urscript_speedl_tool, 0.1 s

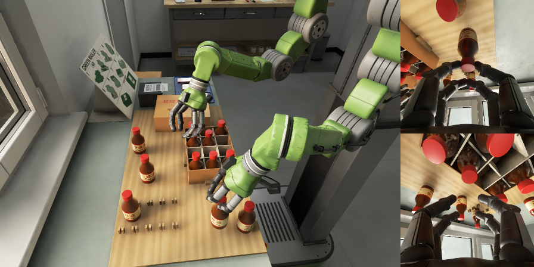R -51 519 634, -32 89 -34, 73 0 -68, 39, tips 19 -27 146, 18 28 146, -18 24 146, -18 -24 145. L 49 510 368, -45 88 13, -27 0 -96, 20, tips 18 19 146, 18 -17 147, -18 -5 142, -18 5 142. Base. Camera 1454, 1 64 77, 100 -1 0

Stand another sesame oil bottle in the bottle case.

speedl(in_tool([-0.210, -0.030, 0.122, 0.25, -0.06, 0.38]), a=5) # right
rq_move(178) # right
set_thumb([0.000, 0.000, 0.000]) # right
set_index([0.000, 0.000, 0.000]) # right
set_middle([0.000, 0.015, 0.008]) # right
set_ring([0.000, 0.000, 0.000]) # right
speedl(in_tool([-0.073, -0.207, -0.072, 0.16, 0.00, 0.32]), a=5) # left
rq_move(245) # left
set_thumb([0.000, 0.000, 0.000]) # left
set_index([0.000, 0.000, 0.000]) # left
set_middle([0.000, 0.000, 0.000]) # left
set_ring([0.000, 0.000, 0.000]) # left
set_base([0.000, 0.000, 0.00])
